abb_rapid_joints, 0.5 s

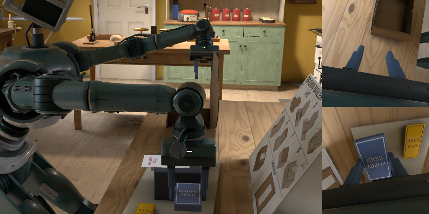R joints 115 59 -119 53 -75 91 -97, 507 -552 71, 1 1 -100, -100 4 -1, 55. L joints 98 38 -77 53 122 -95 -68, 585 221 169, 0 -63 -77, -100 0 0, 50. Torso joints 249. Base. Camera 478 -1391 500, -3 96 -27, 100 4 1
T_ROB_R: MoveAbsJ [114.6,59.2,-119.2,52.8,-74.9,90.8,-97.2], vmax, fine, tool0;
T_ROB_R: g_MoveTo 55.0;
T_ROB_L: MoveAbsJ [97.7,38.1,-77.4,52.6,122.3,-94.9,-68.2], vmax, fine, tool0;
T_ROB_L: g_MoveTo 49.6;
Set_torso [248.6];
Set_base [0.0,0.0,0.0];

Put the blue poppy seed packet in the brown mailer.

T_ROB_R: MoveAbsJ [118.3,57.1,-117.9,49.3,-75.8,96.7,-98.4], vmax, fine, tool0;
T_ROB_R: g_MoveTo 44.3;
T_ROB_L: MoveAbsJ [97.7,38.1,-77.3,52.6,122.3,-94.9,-68.1], vmax, fine, tool0;
Set_base [0.1,0.3,0.0];
